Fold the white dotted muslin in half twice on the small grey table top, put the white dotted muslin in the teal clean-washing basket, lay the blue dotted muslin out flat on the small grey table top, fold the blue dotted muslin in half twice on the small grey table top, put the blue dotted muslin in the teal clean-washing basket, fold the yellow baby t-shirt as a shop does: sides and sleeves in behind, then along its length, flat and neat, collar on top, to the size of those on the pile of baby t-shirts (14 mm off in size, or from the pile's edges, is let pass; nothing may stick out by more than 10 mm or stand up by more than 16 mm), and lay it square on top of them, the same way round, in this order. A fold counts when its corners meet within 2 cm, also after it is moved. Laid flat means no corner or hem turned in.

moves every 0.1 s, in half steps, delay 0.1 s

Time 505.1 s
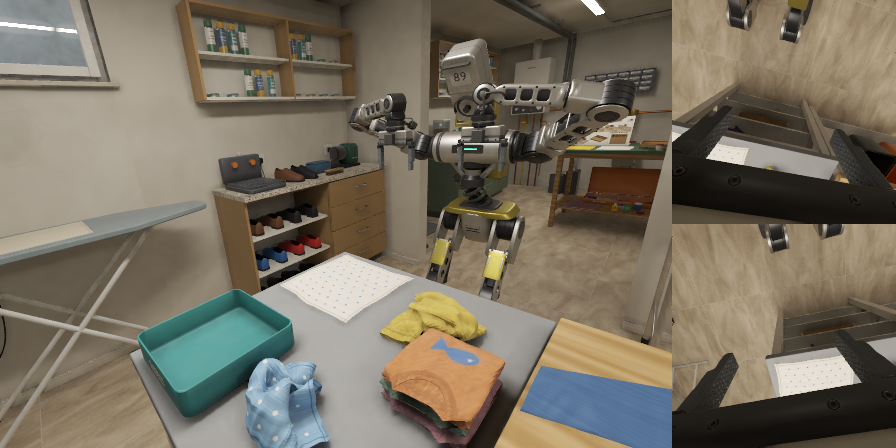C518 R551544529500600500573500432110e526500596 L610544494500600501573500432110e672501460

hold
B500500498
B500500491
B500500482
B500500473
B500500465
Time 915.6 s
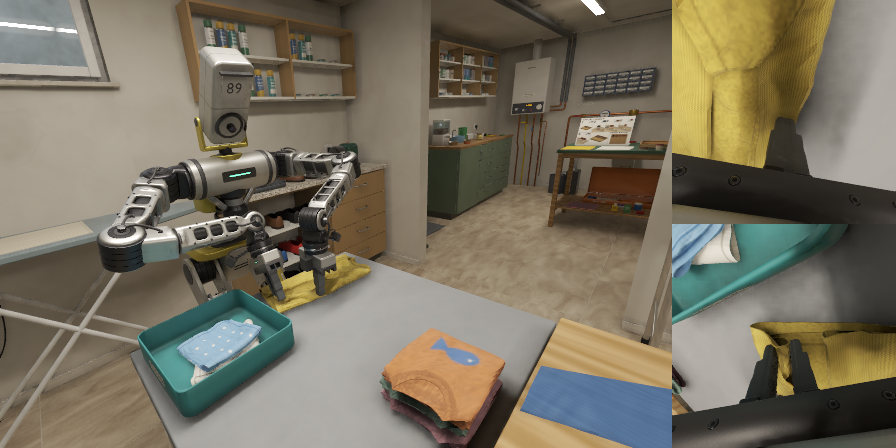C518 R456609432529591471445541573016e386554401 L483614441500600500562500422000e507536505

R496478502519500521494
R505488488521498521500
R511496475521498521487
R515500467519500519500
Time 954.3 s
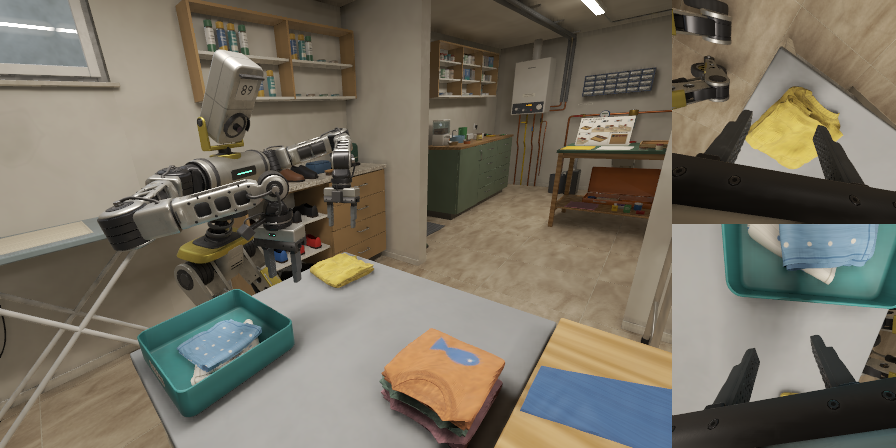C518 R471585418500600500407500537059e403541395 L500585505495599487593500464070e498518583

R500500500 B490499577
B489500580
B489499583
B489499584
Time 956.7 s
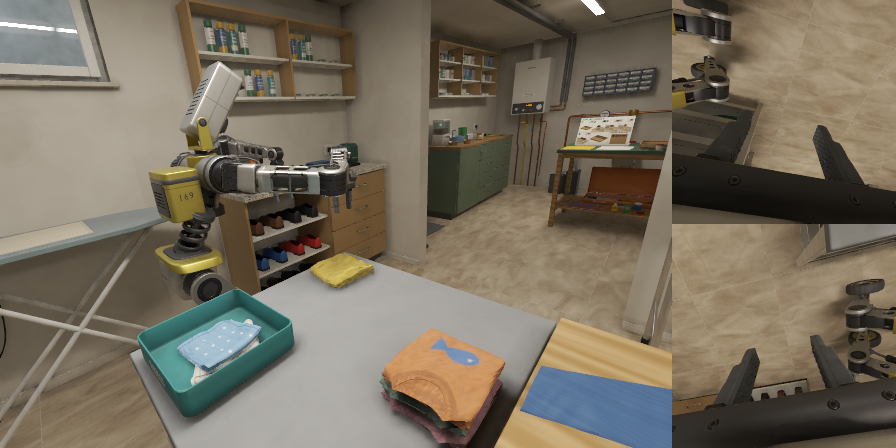C518 R501585550500600500431500428059e496541479 L431585610510599490569500573070e358518638

B500500504
B506500500
B513500499
B522500500
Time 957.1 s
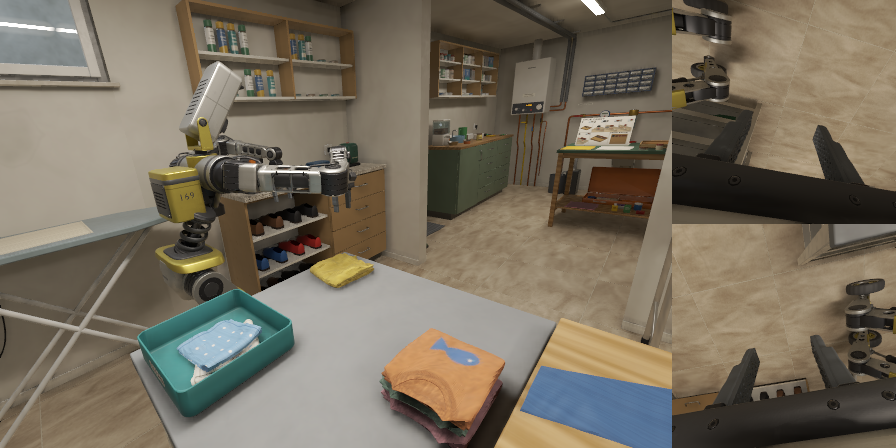C518 R502585552501600500431501428059e497541481 L432585612510599490568500573070e359518640

B531500501
B540500501
B547500500
B553500500
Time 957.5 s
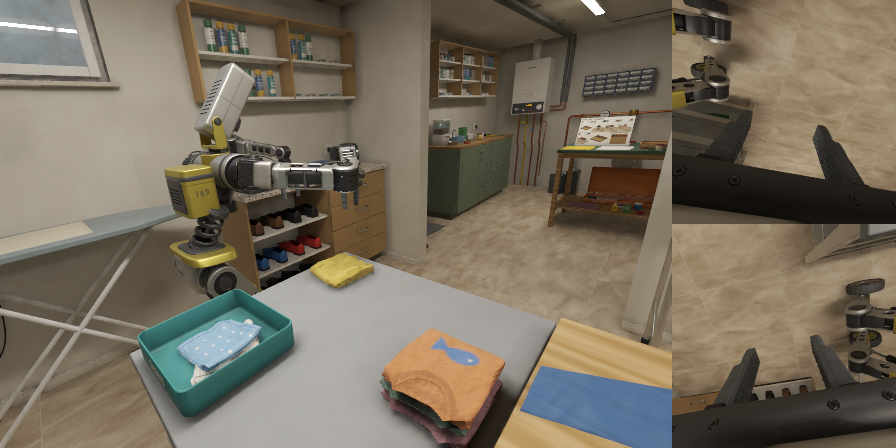C518 R513585564500600500431501427059e509541493 L443585624510599490568500573070e370518651

B558500500
B562500501
B566500501
B569500500
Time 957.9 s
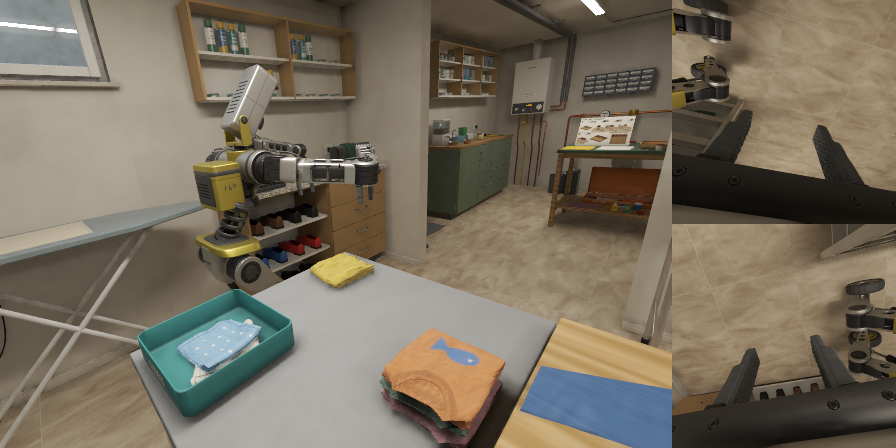C518 R531585583500600500431500427059e527541512 L461585643510599490568500573070e388518670

B570500500
B570500500
R500500500 B569500500
B567500500
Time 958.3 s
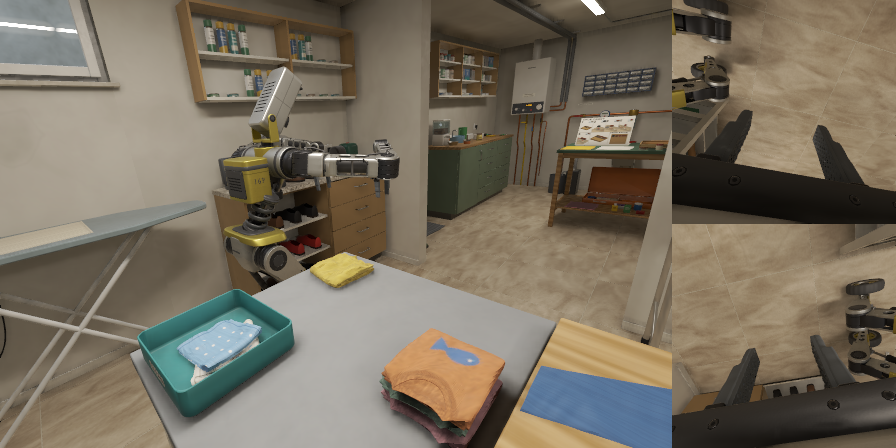C518 R552585605500600500431500427059e548541534 L482585665510599490568500573070e409518692

B564500501
B560500501
B554500500
B548500500
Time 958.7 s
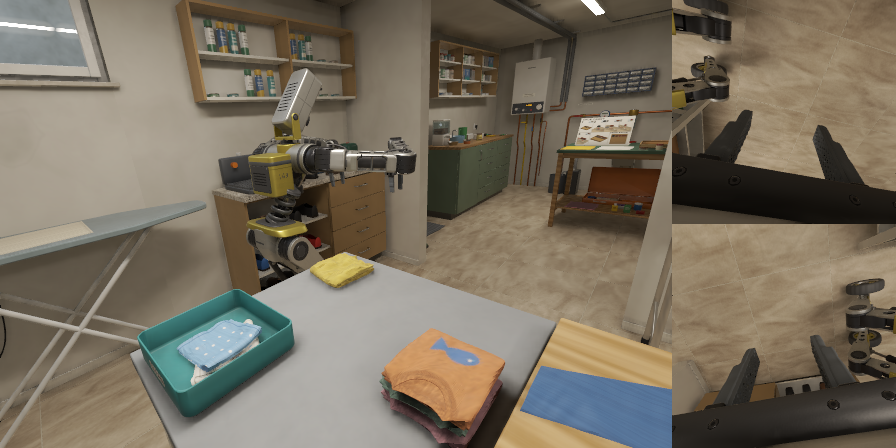C518 R571585625500600500431500427059e566541553 L500585684510599490568501573070e427518711

B541500500
B533500500
B525500500
B516500500
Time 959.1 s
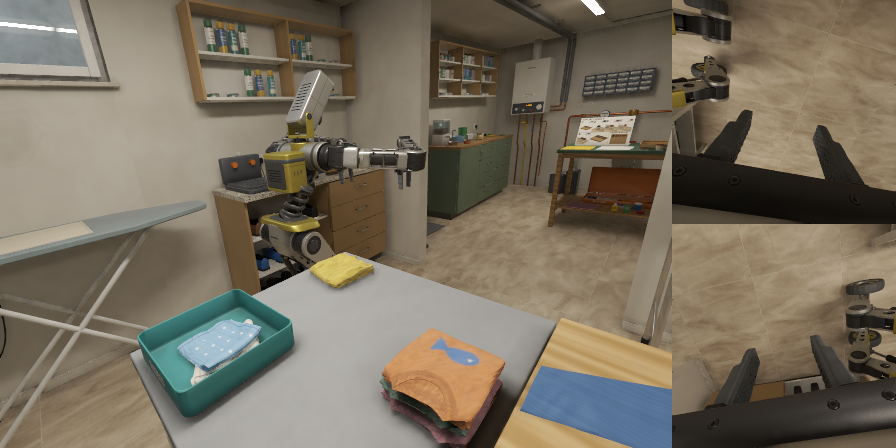C518 R581585636500600500431500427059e576541564 L510585695510599490568501573070e437518722

B507500500
B503500498
B505500492
B511500485
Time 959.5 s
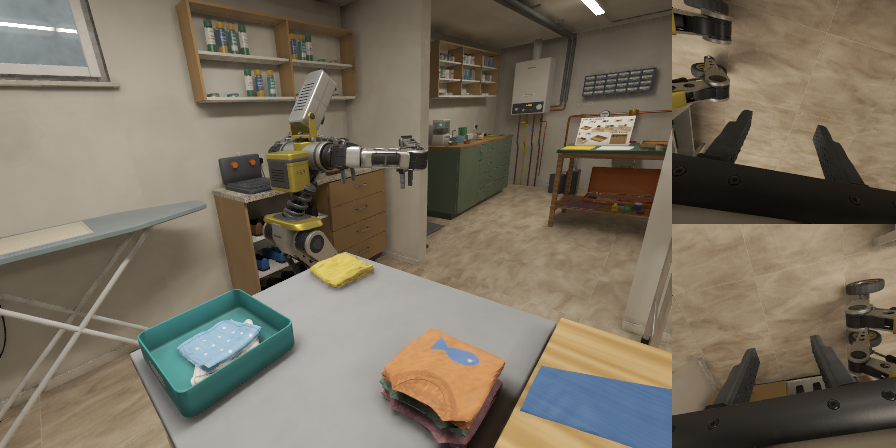C518 R583585636501600500431500428059e578541565 L513585696510599490569500573070e440518724

B516499478
R502500500 B521499471
R502500498 B525499464
L502500500500502500500 B530499458
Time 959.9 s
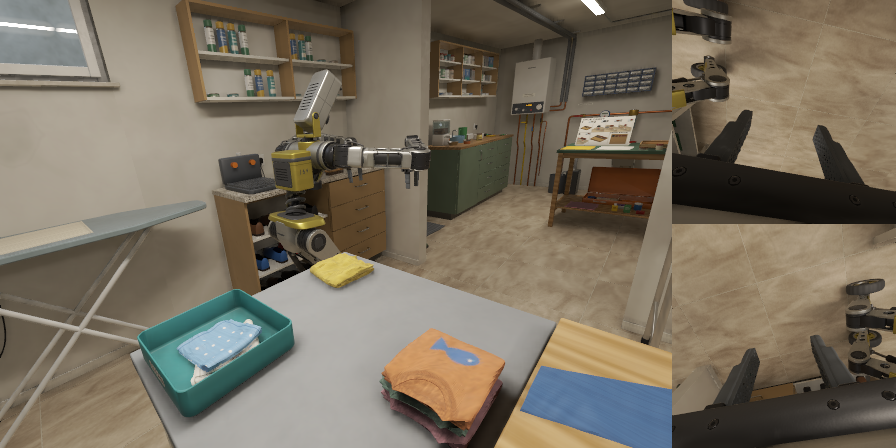C518 R593585630501600500424500435059e580541561 L529585697509599489576500565070e456518731

B534499452
B538498447
B541498441
R500502498 B544497436
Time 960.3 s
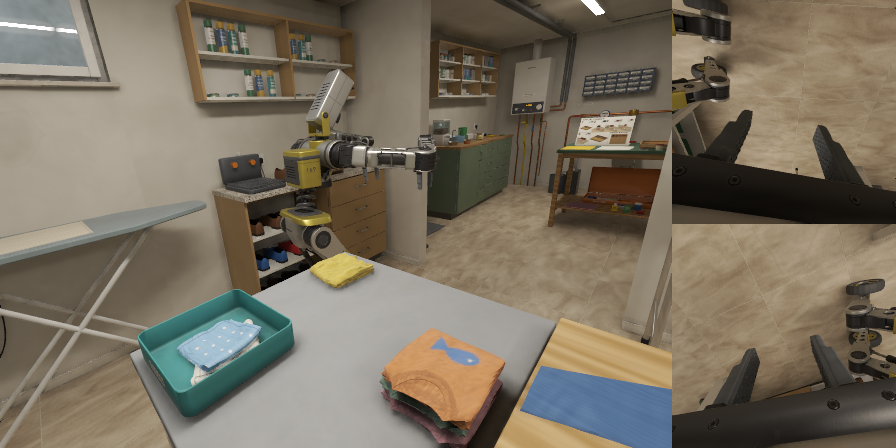C518 R608585618501600500414500449059e584541552 L556585695507599488586500551070e488518740

B547497432
L502500498 B550497428
B553497424
B555496421
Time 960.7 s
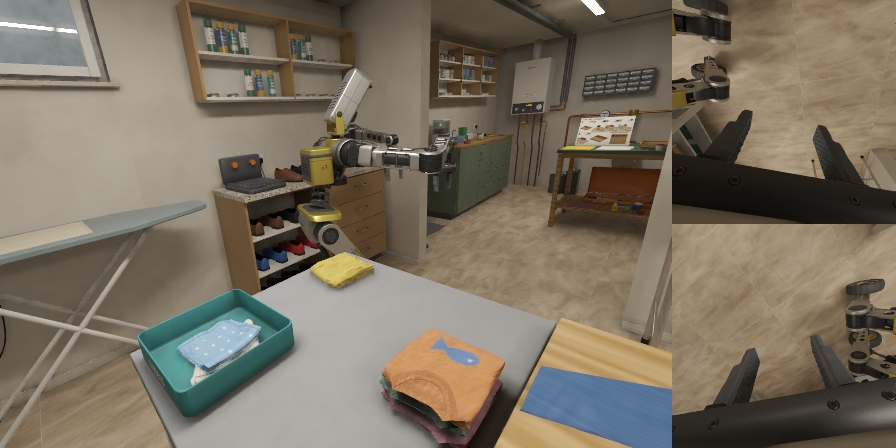C518 R621585601501600500406501466059e585541540 L586585686504599487594500534070e533518744

R500500498 B556495419
B557495417
B559496416
B559496415
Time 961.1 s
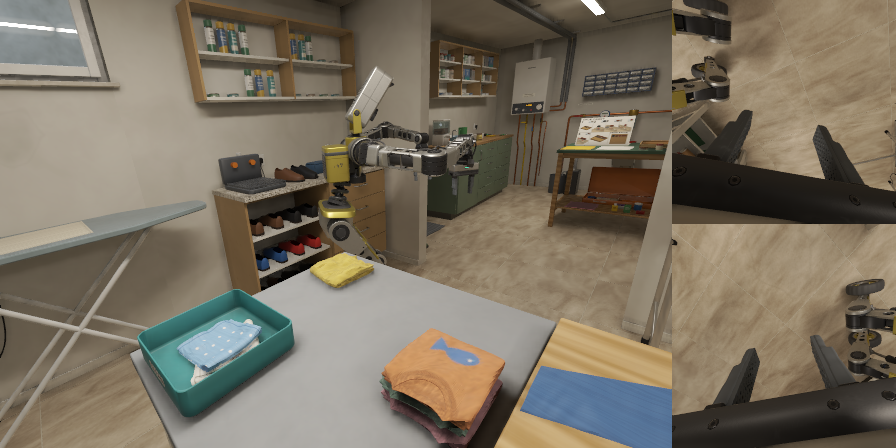C518 R634585576501600500400500490059e584541525 L621585667501599486600500510070e584518736

B559495415
B559495415
B559495416
B557496418
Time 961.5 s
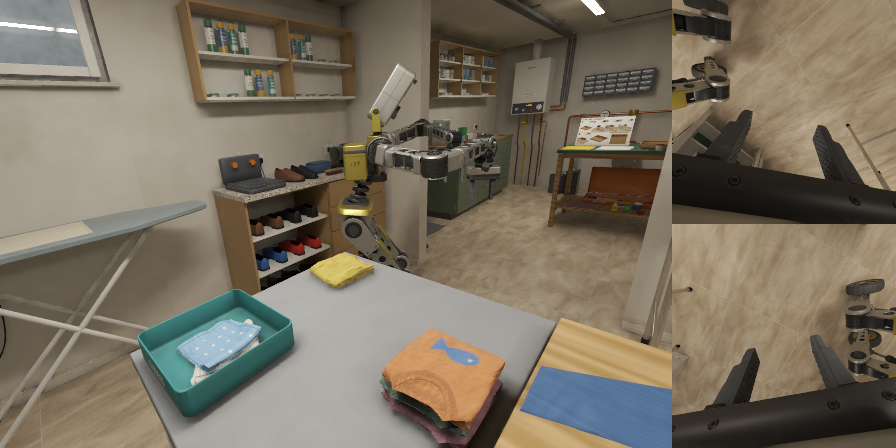C518 R642585544500600500402500519059e580541511 L654585636497599486598500481070e633518715

B556496420
B554496422
B552496425
B549497430
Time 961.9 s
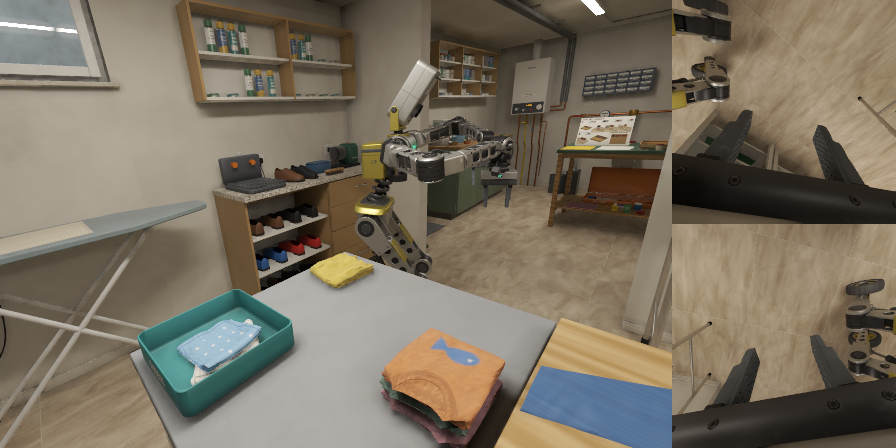C518 R640585518500600500409500541059e572541500 L674585604494599488591500459070e672518686

B546497434
B543498438
R500500500 B539498443
L500500502 B535498449
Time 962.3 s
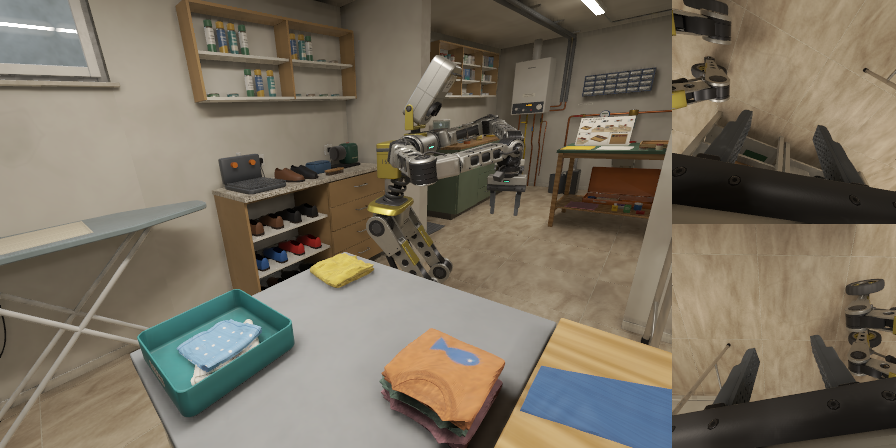C518 R636585500500600500417500555059e565541492 L683585579492599489583500445070e697518656

B531499455
R500500500 B528499461
B523499467
R502500500 B518500473
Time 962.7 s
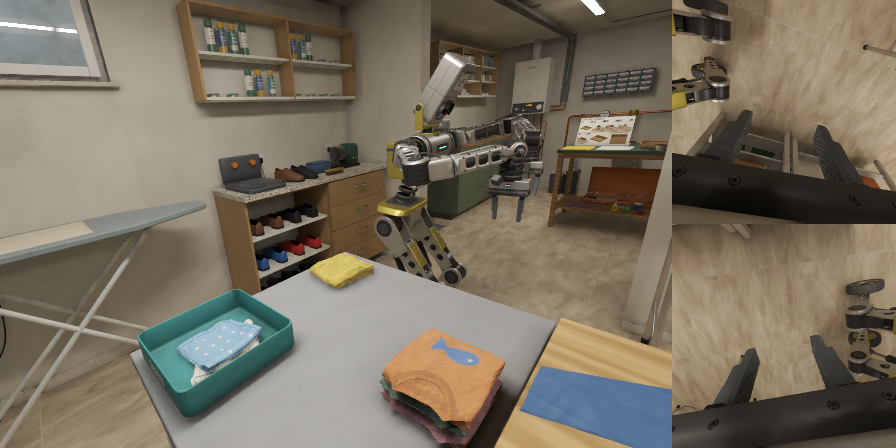C518 R631585487500600500424500565059e559541488 L687585560491599490576500435070e710518635

B514500480
B509500487
R502500502 L500500502 B504500494
R500498502 B504500499
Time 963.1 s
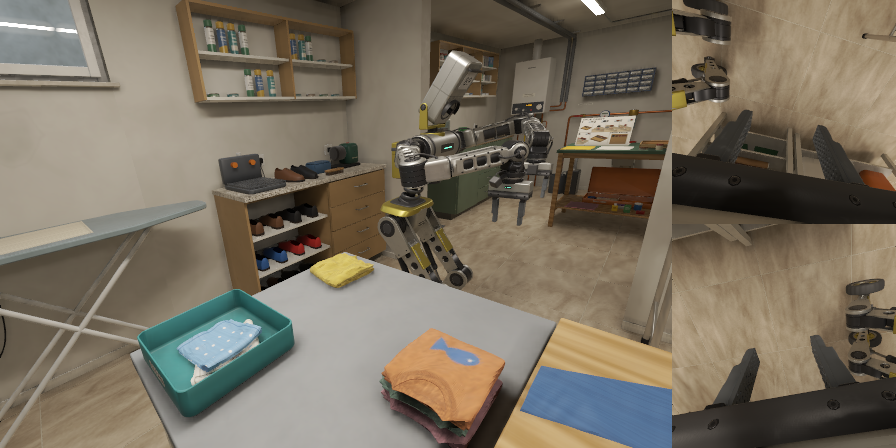C518 R629585483500600500427500568059e557541487 L688585554490599490573500432070e714518627

B511500501
B521500501
B531500500
B540500500
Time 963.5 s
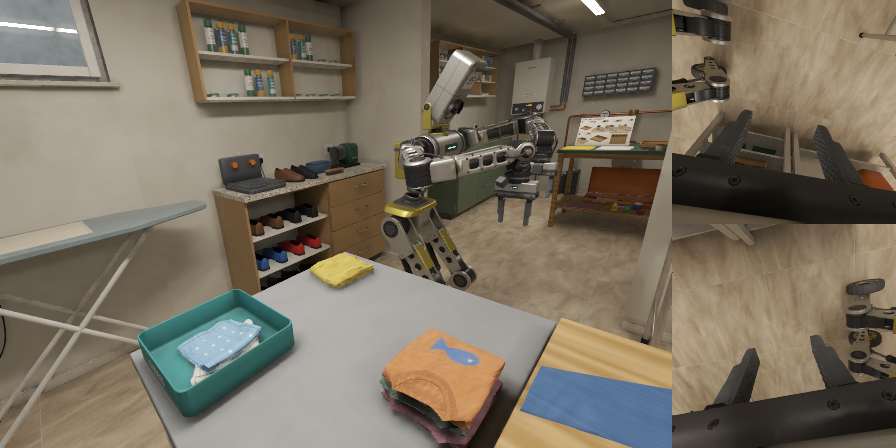C518 R636585476500600499427501568059e563541481 L695585547491599490573500432070e720518622

B548500500
B555500500
B560500500
B564500500
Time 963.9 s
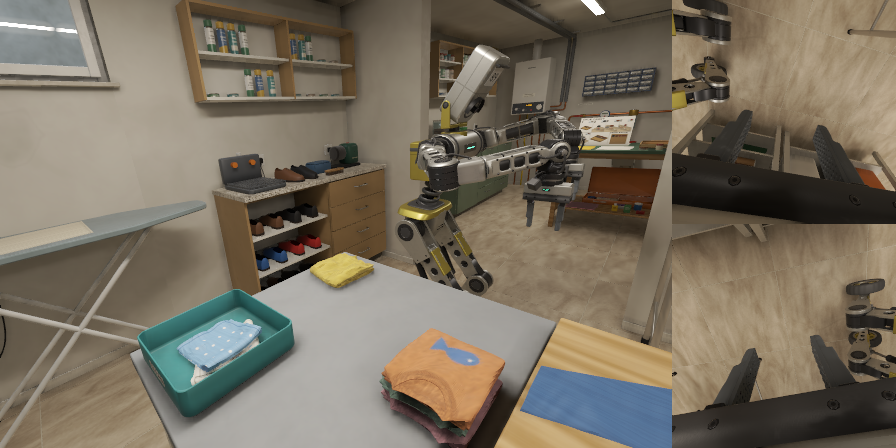C518 R651585462500600500427500568059e580541466 L710585533490599490573500432070e737518606

B567500500
B569500500
B569500500
B568500500
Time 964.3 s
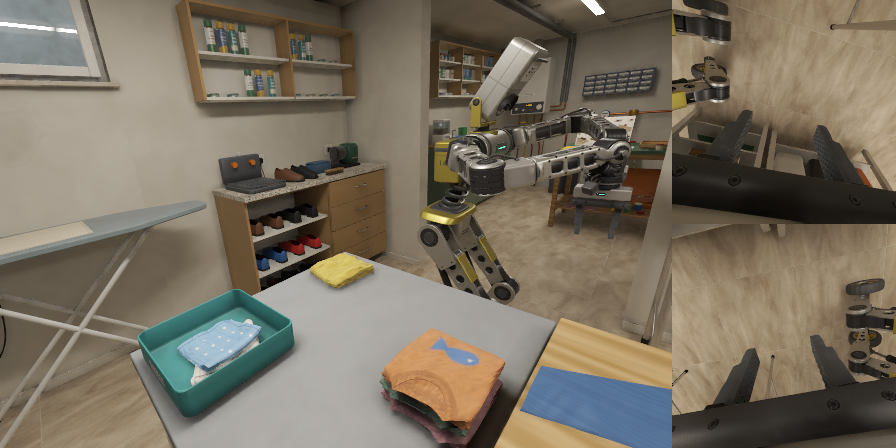C518 R673585442500600500427500568059e602541445 L732585513490599490573500432070e759518586

L500500500 B566500500
B562500501
B557500501
B551500500
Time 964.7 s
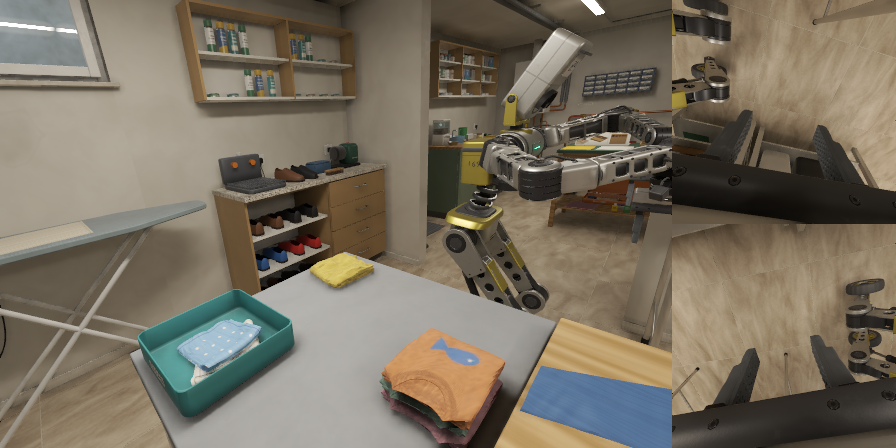C518 R693585423500600500426500568059e622541427 L752585495490599490574500432070e778519568

B544500500
B536500500
B527500500
B517500500
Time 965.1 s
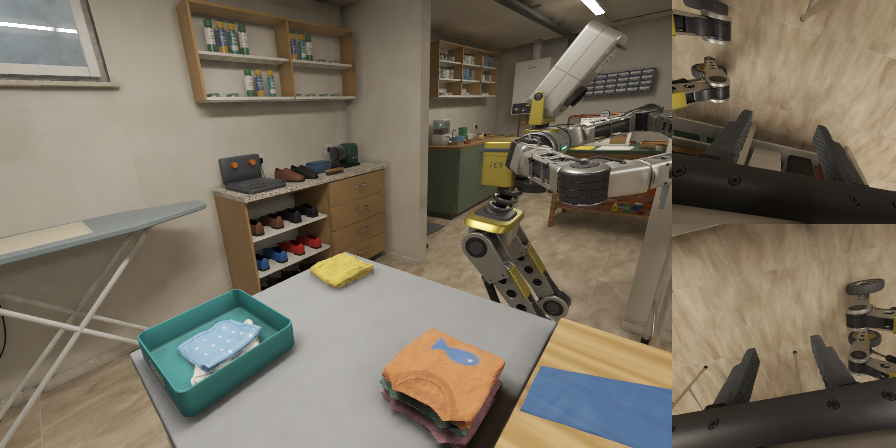C518 R705585412500600500426500568059e634541416 L764585483490599490573500432070e790519557

B508500500
B502500497
B501500492
B503500485
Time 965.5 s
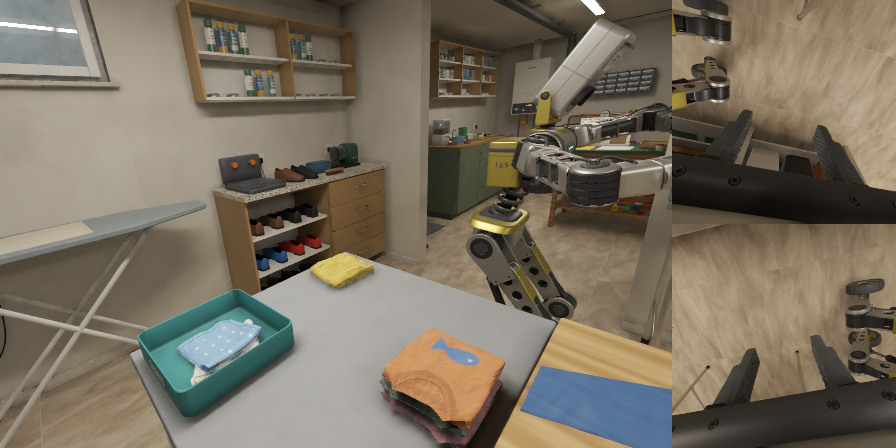C518 R705585411500600500427500568059e634541415 L765585481490599490573500431070e792519554

B505500478
L500500498 B506500471
R498500500 B507500465
B508500459
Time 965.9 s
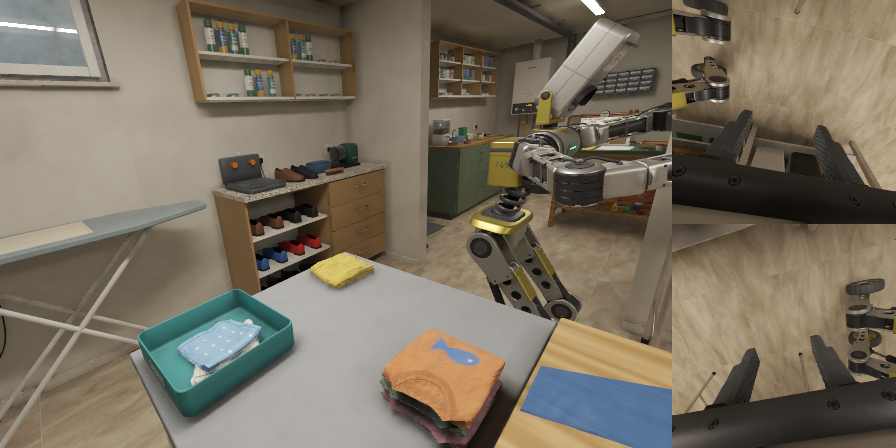C518 R696585407500600499433500574059e626541417 L762585472490599491567500426070e795518543

B509500452
B511499447
R498500498 B512499442
L500500498 B512499437
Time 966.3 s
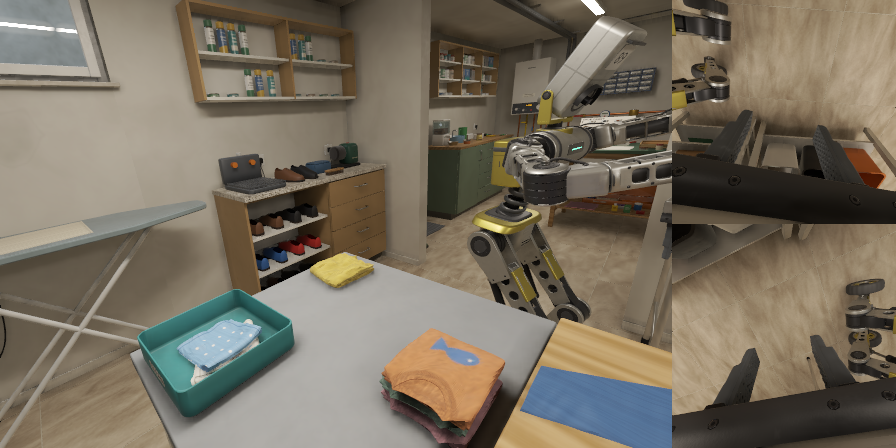C518 R679585401500600500445500584059e610541422 L753585456488599493555500416070e797518520

B513499432
L498500500 B514499428
R500502500 B515499425
B515499422
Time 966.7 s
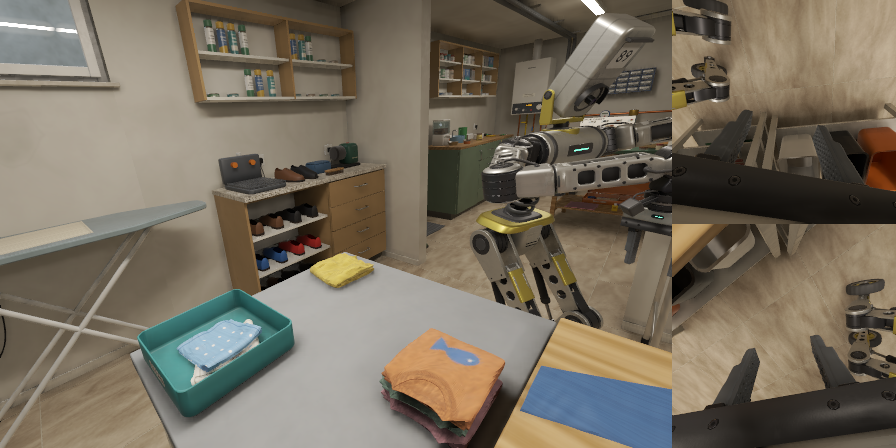C518 R653585399500600500464500593059e591541434 L738585436487599495535500406070e794519490

B515499419
B516499417
B516499416
B517499415
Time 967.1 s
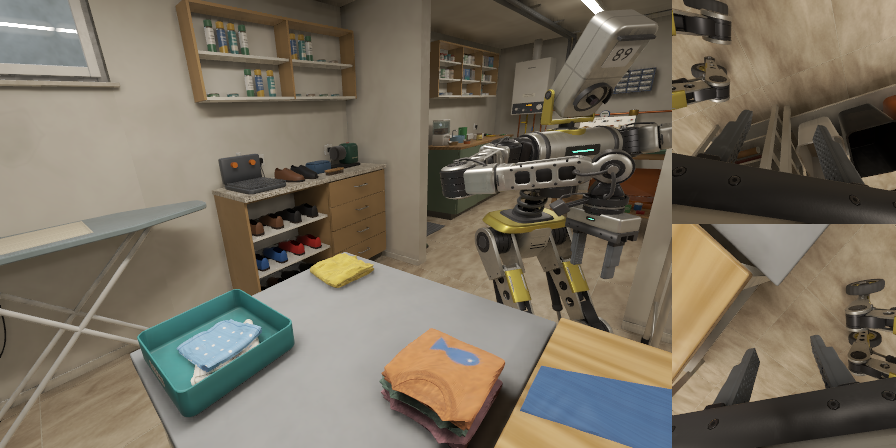C518 R621585404500600500492500600059e573541452 L712585416486599499508500400070e783519456

B517499414
B517498415
B516498416
B516499418
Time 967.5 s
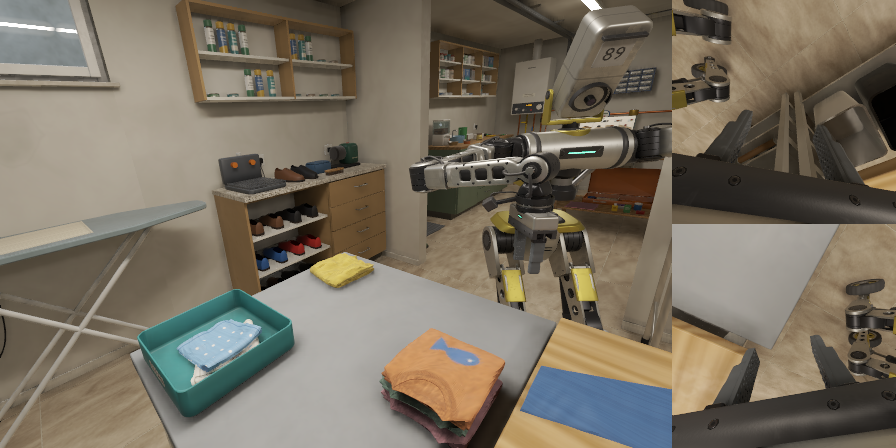C518 R596585414500600500514500599059e559541475 L688585406486599502486500401070e763519425

B515499419
B515499422
B514499425
B514499429
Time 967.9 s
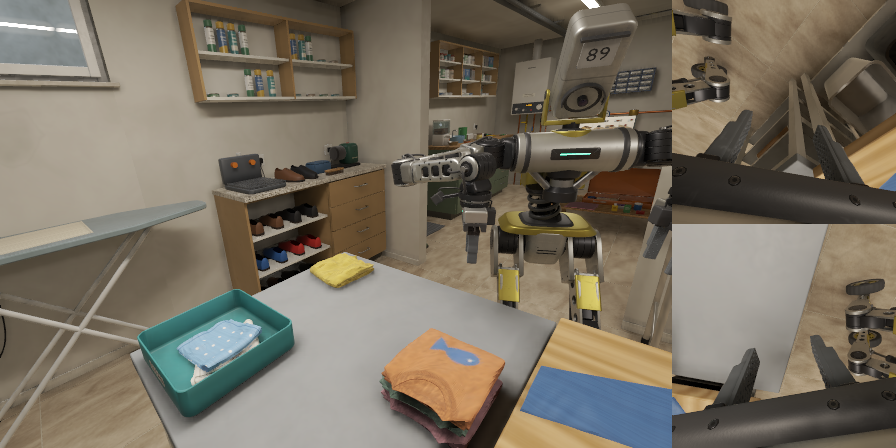C518 R574585431500600500537500593059e552541499 L661585401487599506463500407070e739518403

B513499433
B512499437
B511500442
B510500447
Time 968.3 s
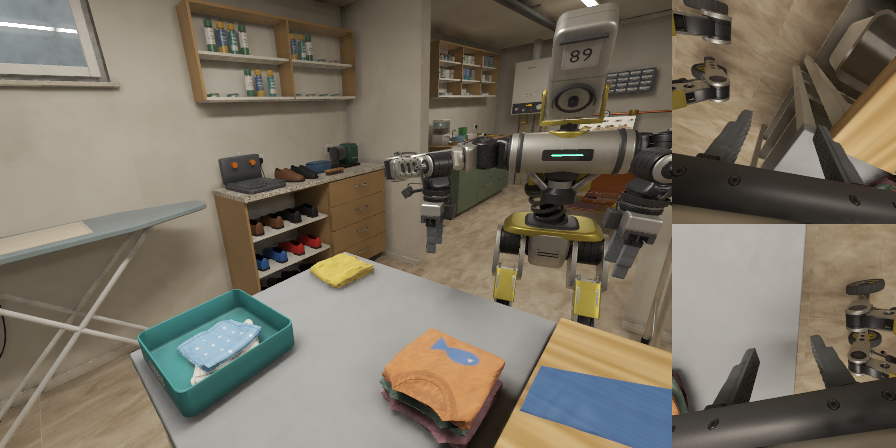C518 R559585448500600500554500584059e550541519 L639585402489599508446500416070e716518389

B509500453
B508499459
L502500500 B507499465
R500500498 B506500472
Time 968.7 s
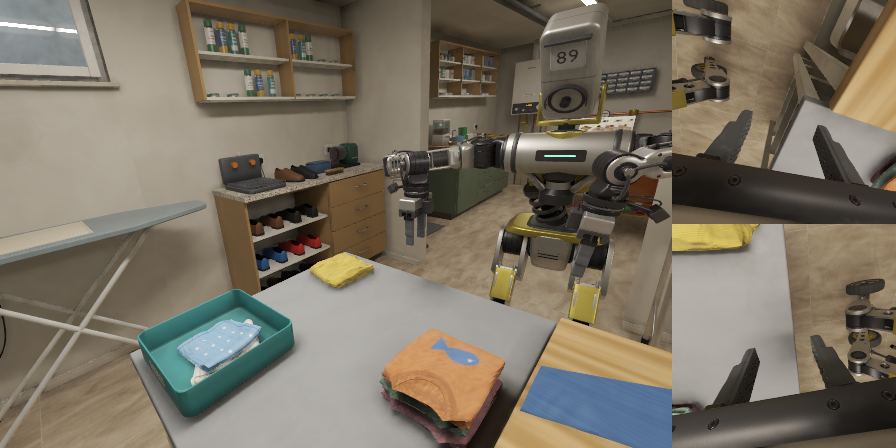C518 R551585461500600500564500576059e551541532 L624585405490599509435500424070e699519382

B504500479
B503500486
R502500500 B501500492
L500500498
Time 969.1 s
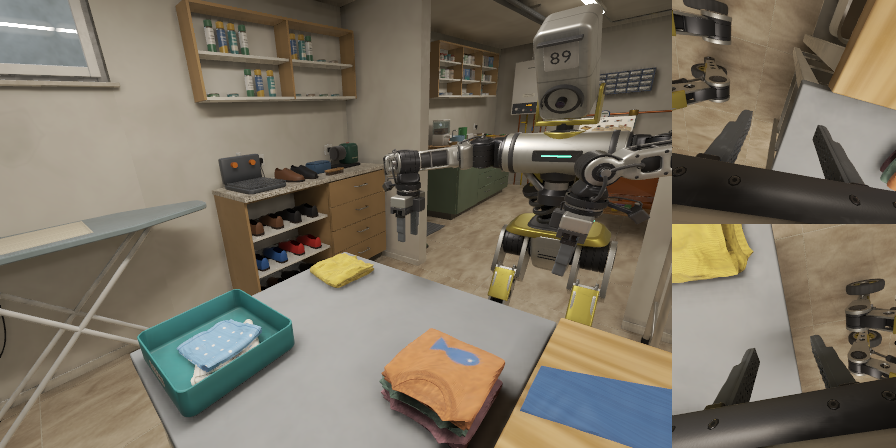C518 R548585466500600500568500573059e552541537 L619585407490599510432500427070e692519380

hold
hold
L500500500
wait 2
R488500499 L502502500494500504500
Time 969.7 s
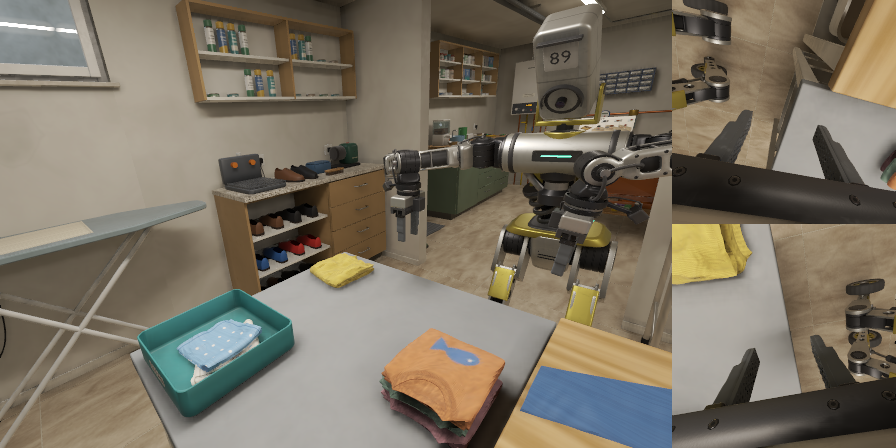C518 R548585466500600500568500573059e552541537 L619585406490599510432500427070e693519380

R476502497500502500500 L504504500488500511503
R464504498500504500500 L506506500485500515500
R454506496500504500500 L508510500481500519500
R446508496500504500500 L508512502477500521500
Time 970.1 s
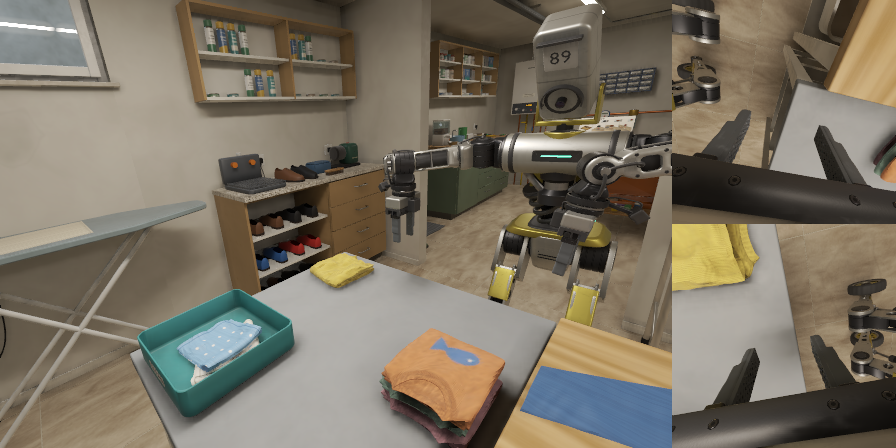C518 R543585465500600500569500572059e552541536 L620586406482598501433488427073e697518379

R444510498500504500500 L508514502475500523500
R444512498500504500500 L508514502475500523500
R444512498500504500500 L510518502477500521505
R442512499500504502500 L508520502477502521500e504508498
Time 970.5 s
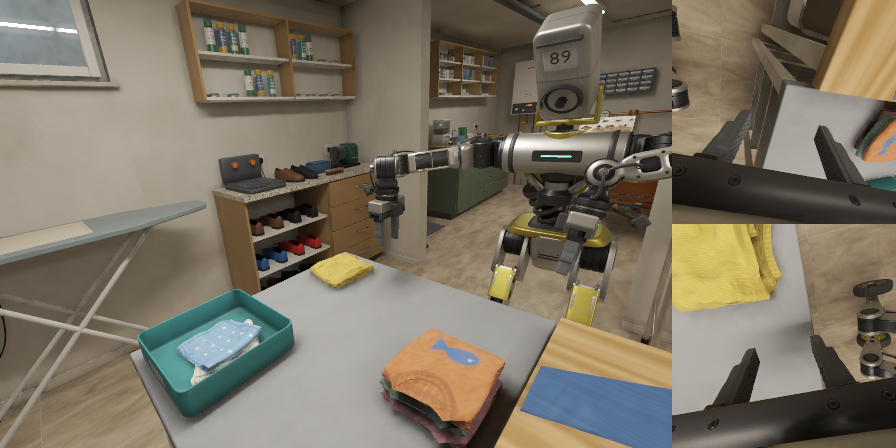C518 R531588465501600500571500570059e552542532 L622589406466592483437464432075e700519379

R440514501500504502497 L508522500475502523503
R440516503500504500500 L508522500475500523500
R438518503500504500500 L508526500475500523503
R440520503500504502500 L506528502475500523500
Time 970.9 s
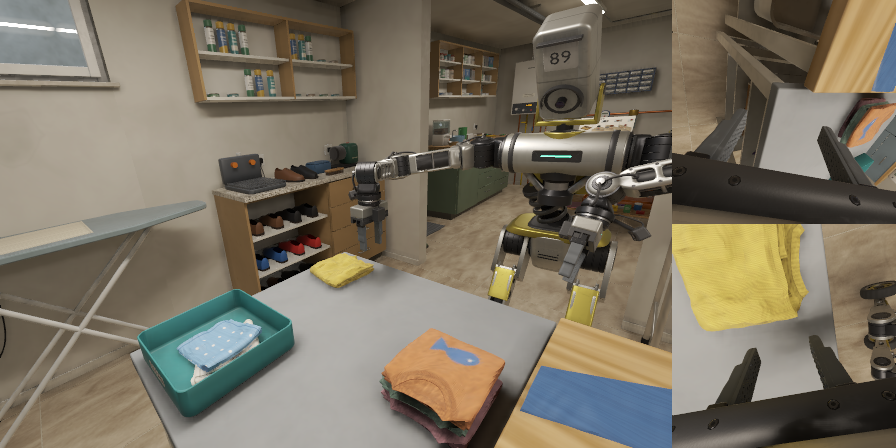C518 R518591465501600500573499568056e552543527 L624594407451581468444442440084e699525378

R444522502500504502500 L504530502475500523500
R452522502500504502500 L502532500475500523500
R458524500500504500500 L500532500475500523504
R464526498500504500500 L496534500475500523500
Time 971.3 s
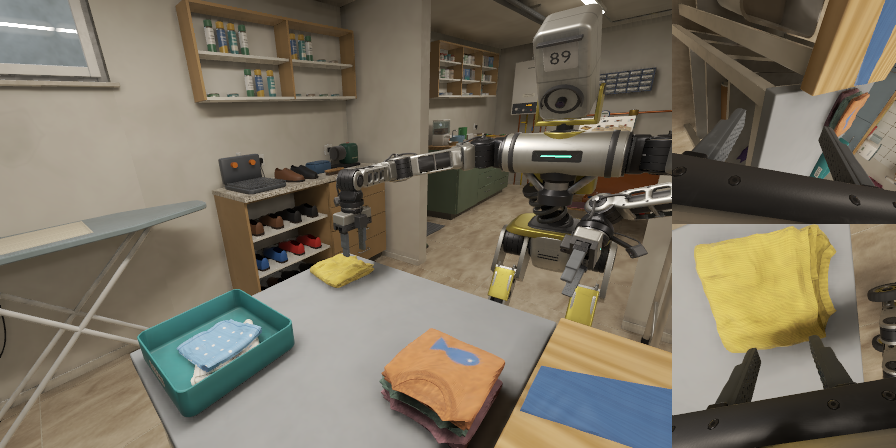C518 R506596466500600500575500566056e552544520 L625601407439564454455424453088e695537378

R466526497500504502500 L494536502475500523500e486582509
R472526499500504502500 L492538502477500523500e497590514
R478524499 L490536502479500521500e503584518
R484520497500502500500 L488530505481502517500e505570520
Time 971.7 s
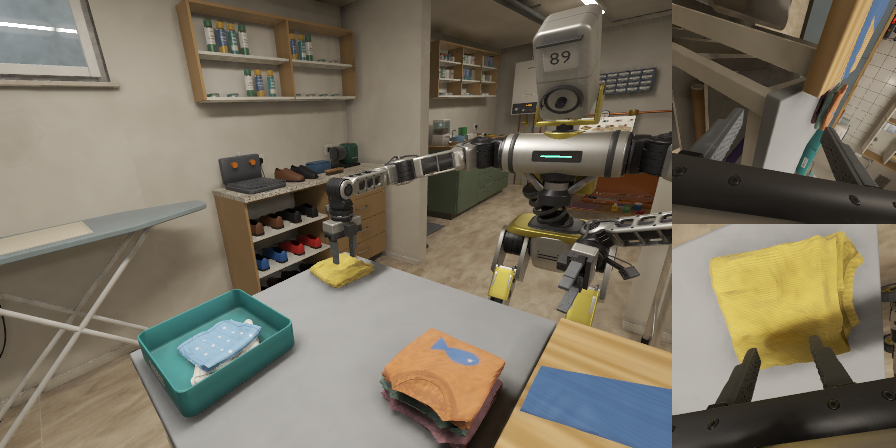C518 R500601466500600500577500564056e553545513 L624609407429544445470411467088e693555381

R492516498 L492524504485502513503e507554518
L496514502e506530510
R498504500 L498504500498500502500
hold
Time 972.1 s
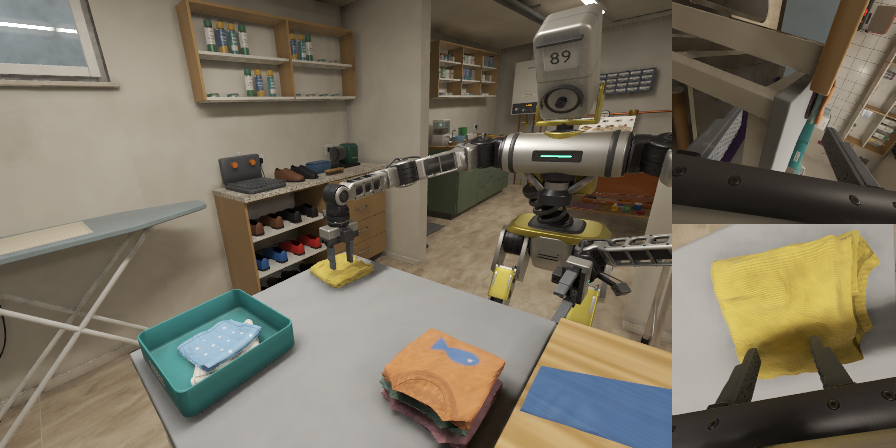C518 R498604465500600500578500563056e554545510 L623613408426534442476406475091e694563383

hold
hold
hold
R500504500
R502512500
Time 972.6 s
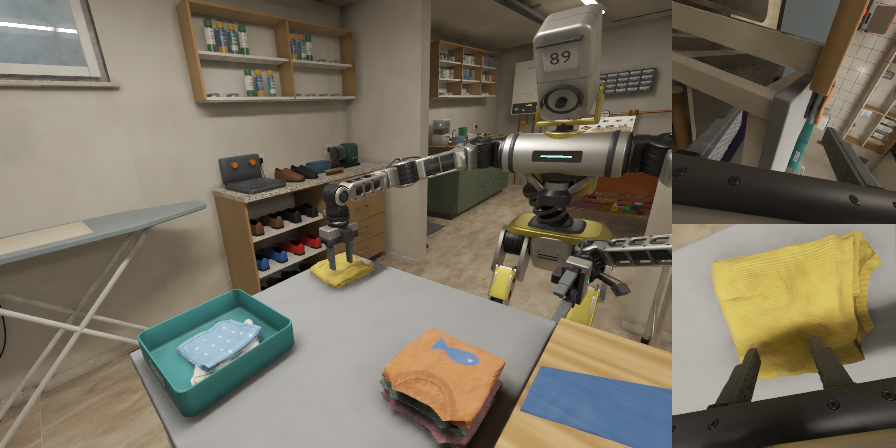C518 R498604465500600500578500563056e554545510 L623613408426534442476406475091e694563383

R502520500
R500522500
R500524500
R502524502
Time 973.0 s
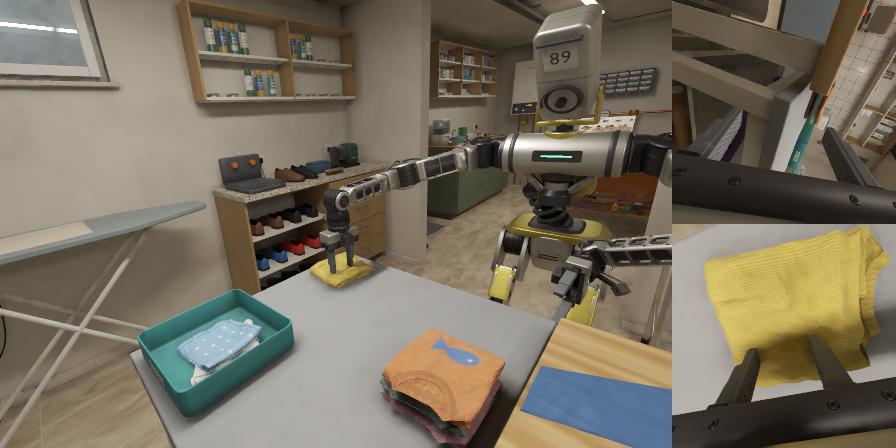C518 R498609465500600500578500563056e555548509 L623613408426534442476406475091e694563383

R502522502
R500516500
hold
hold
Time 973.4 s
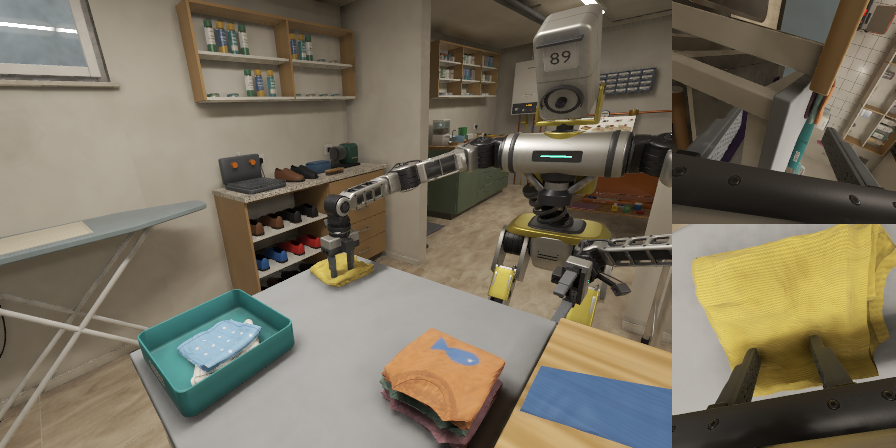C518 R498612465500600500578500563056e555549509 L623613408426534442476406475091e694562383

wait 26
R502502500
R508502494
R517502485
R529502475500498500500
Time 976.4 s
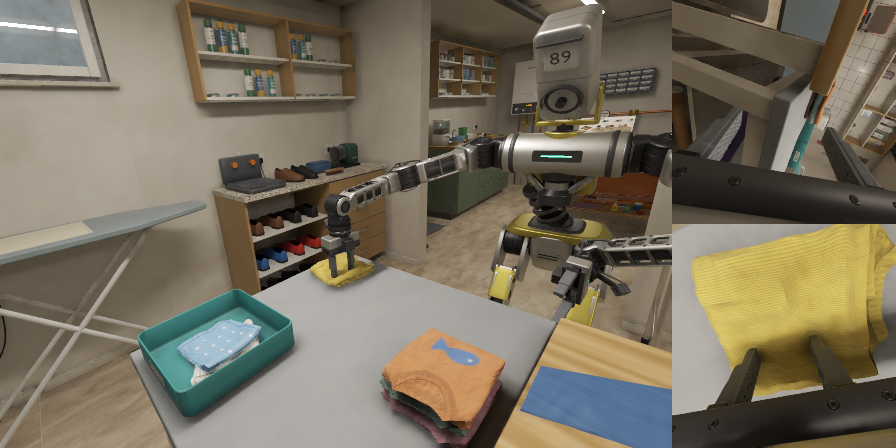C518 R499612465500600500578500563056e555549510 L623613408426534442476406475091e694563383

R537504470
R541504466500498500500e500502510
R542502464e500496506
R542502462498498500500
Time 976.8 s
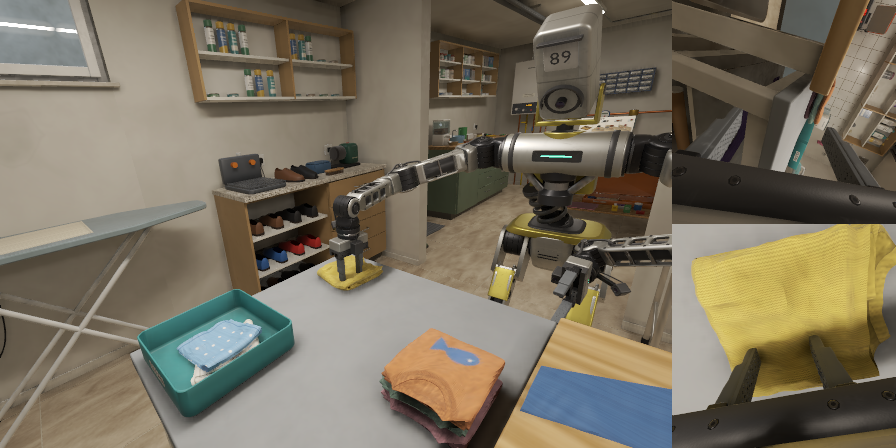C518 R508612457500600500577500564056e554549512 L623613408426534442476406475091e694562383

R542504464498496500500
R544504464
R544502462500498500500
R542502462500498500500
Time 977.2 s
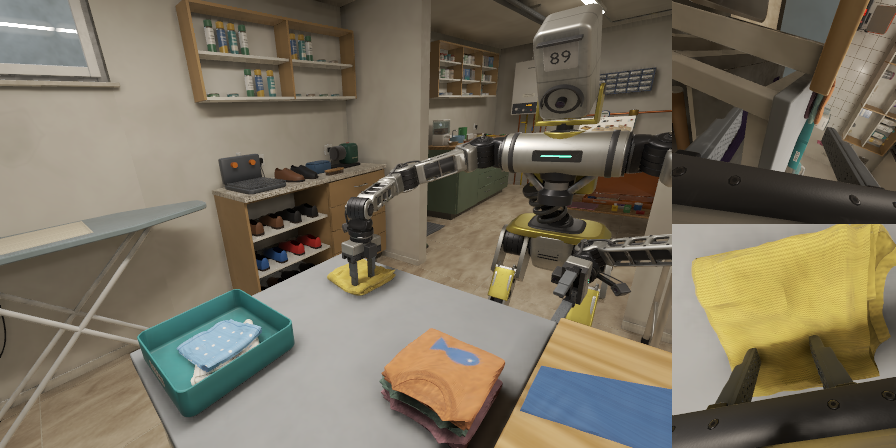C518 R515612451500600500576500565056e555550511 L623613408426534442476406475091e694562383

R539504466
R533504473500498498500
R525502479
R515502487
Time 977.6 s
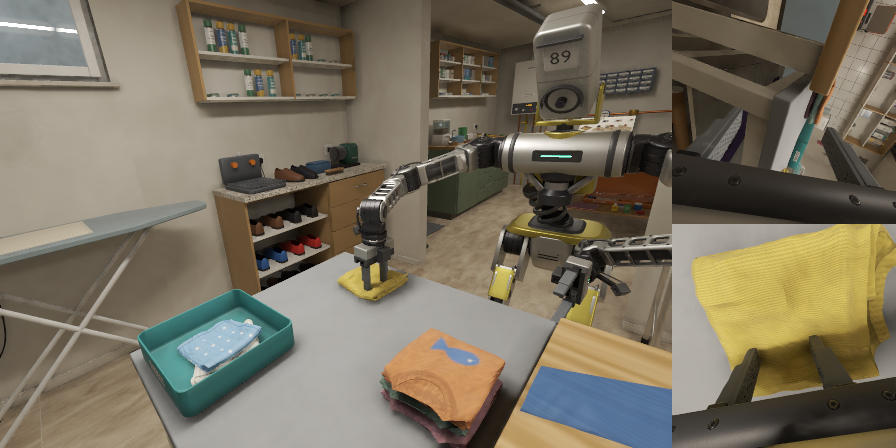C518 R523612444500600500575500566056e556551508 L623613408426534442476406475091e694562383

hold
hold
hold
R510504492500498500500
R521504483
